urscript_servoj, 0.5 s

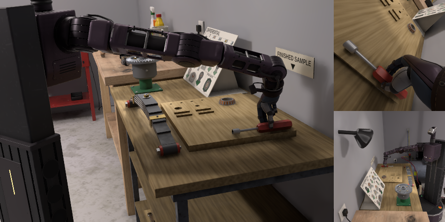R joints 69 64 -103 21 141 -69 -104, 410 -595 42, -11 -25 -96, 66 71 -26, 24, tips 13 21 104, 20 57 105, 5 57 105, -8 34 53, -18 33 48. Torso joints 699. Base. Camera -771 -1089 514, 76 58 -31, 59 -81 -7
servoj([1.2095, 1.1105, -1.7959, 0.3678, 2.4529, -1.2043, -1.8127])
rq_move(180)
set_thumb([0.013, 0.021, 0.104])
set_index([0.020, 0.057, 0.105])
set_middle([0.005, 0.057, 0.105])
set_ring([-0.008, 0.034, 0.053])
set_little([-0.018, 0.033, 0.048])
set_torso([0.699])
set_base([0.000, 0.000, 0.0000])

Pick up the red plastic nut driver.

servoj([1.3698, 1.2291, -1.8226, 0.5876, 2.3128, -1.1971, -1.6805])
rq_move(227)
set_thumb([0.014, 0.038, 0.099])
set_index([0.019, 0.047, 0.103])
set_middle([0.005, 0.049, 0.102])
set_ring([-0.008, 0.034, 0.050])
set_little([-0.017, 0.033, 0.045])
